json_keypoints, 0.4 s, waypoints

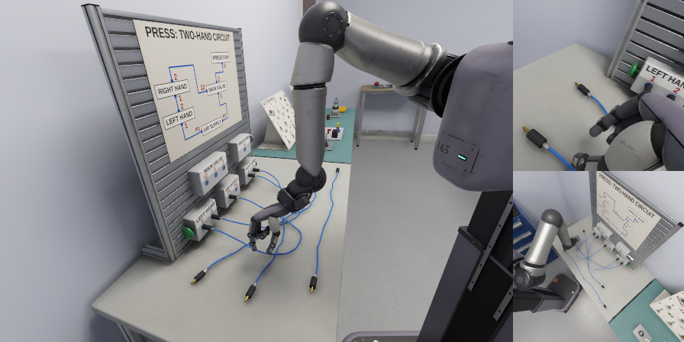R 469 -31 75, 15 47 -87, 95 -31 0, 13, tips 13 22 104, 13 57 105, 5 36 62, -8 34 55. Base. Camera 437 380 479, 6 -90 -44, -100 -3 -8
{"arm": {"points": [451.3, -87.9, 179.0, 453.7, -26.4, 74.8, 484.8, -36.4, 74.7], "thumb": [12.7, 21.5, 104.3], "index": [12.7, 57.2, 105.5], "middle": [5.4, 36.5, 61.9], "ring": [-8.5, 33.9, 55.4]}, "base": [0.0, 0.0, 0.000]}

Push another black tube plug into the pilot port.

{"arm": {"points": [454.7, -57.2, 146.6, 467.0, 10.9, 47.2, 496.8, -2.5, 47.1], "thumb": [13.0, 21.2, 104.2], "index": [12.5, 57.6, 105.4], "middle": [5.4, 36.6, 62.1], "ring": [-8.5, 33.3, 55.8]}}
